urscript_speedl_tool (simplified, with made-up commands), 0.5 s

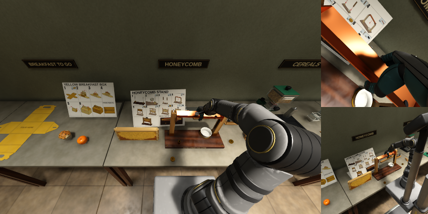R 245 560 465, -3 100 -8, 3 8 100, 20, tips 13 24 102, 19 62 103, 6 51 103. Base. Head 0 45. Camera 784, 0 71 71, 100 0 0

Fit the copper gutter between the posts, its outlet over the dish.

speedl(in_tool([-0.004, 0.012, 0.137, -0.01, 0.00, 0.00]), a=5)
rq_move(238)
set_thumb([0.000, 0.000, 0.000])
set_index([0.000, 0.000, 0.000])
set_middle([0.000, 0.000, 0.000])
set_base([0.000, 0.000, 0.000])
set_head([0.00, 0.00])
